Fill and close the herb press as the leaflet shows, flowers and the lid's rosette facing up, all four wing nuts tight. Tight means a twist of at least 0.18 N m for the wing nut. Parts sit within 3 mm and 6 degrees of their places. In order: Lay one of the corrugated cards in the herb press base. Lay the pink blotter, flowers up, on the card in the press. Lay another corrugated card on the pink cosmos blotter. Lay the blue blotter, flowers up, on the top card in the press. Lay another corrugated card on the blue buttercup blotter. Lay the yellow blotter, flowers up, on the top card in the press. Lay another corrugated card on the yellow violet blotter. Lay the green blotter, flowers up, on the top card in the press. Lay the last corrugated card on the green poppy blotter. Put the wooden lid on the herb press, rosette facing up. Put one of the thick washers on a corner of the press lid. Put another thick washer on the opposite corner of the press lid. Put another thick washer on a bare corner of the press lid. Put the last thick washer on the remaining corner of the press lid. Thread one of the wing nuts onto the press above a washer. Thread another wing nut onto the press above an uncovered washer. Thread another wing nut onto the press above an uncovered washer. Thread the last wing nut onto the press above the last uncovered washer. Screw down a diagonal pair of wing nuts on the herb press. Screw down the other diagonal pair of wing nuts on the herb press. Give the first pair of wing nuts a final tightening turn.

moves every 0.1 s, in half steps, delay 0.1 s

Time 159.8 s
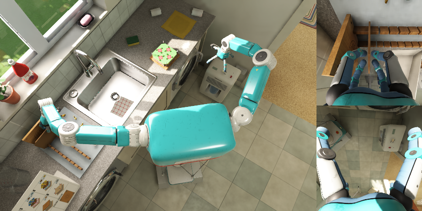C569 R600828464499600501596501526126t500407609i592500610m500592611r407500610e630739407 L319822336473587458592536514020t500515623i516500624m500482624r483500624e384753312

Lt500494500i494500500r506500500
Li495500499m500506499r507500499
Lt500500499i499500499m500506499r507500499
Lm500501499r505500499
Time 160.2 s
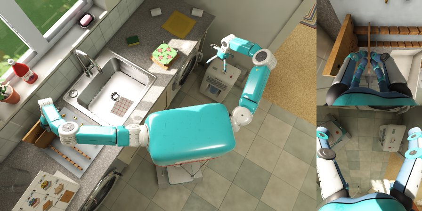C569 R600828464499600501596501526126t500407609i592500610m500592611r407500610e630739407 L319822336473587458592536514010t500510624i512500625m500487624r489500624e384753312

Lt500491495i487500493m500509495r509500494
Lt500484491i478500487m500517489r517500488
Lt500480489i472500482m500524484r523500483
hold
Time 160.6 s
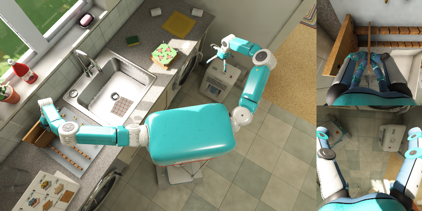C569 R600828464499600501596501526126t500407609i592500610m500592611r407500610e630739407 L319822336473587458592536514006t500508623i510500623m500489622r492500622e384753312

Lt500483490m500522486r522500485
Li475500483
Lt500483489
hold
L504488505
L511468514
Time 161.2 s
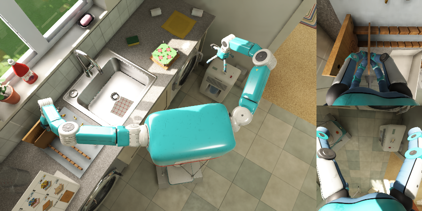C569 R600828464499600501596501526126t500407609i592500610m500592611r407500610e630739407 L319822336473587458592536514005t500508623i509500623m500490622r492500622e384753312

L524442529499500498500
L538420544500498497500
L561426552502494493500
L594456553504490489500
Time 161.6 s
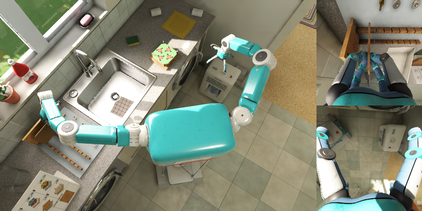C569 R600828464499600501596501526126t500407609i592500610m500592611r407500610e630739407 L326809344475587458593534515005t500508623i509500623m500490622r492500622e385749312

L615480552504486485500
L618488549505484484500
L618490549504482482500
L620490551504482482500
